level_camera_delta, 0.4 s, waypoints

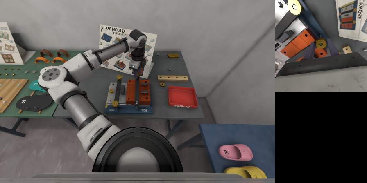R -2 492 489, -1 100 1, 40 0 92, 43. Base. Head 0 54. Camera 601, 0 81 58, 100 0 0

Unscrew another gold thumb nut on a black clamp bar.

R500501500499607500500 B500500500 E499500
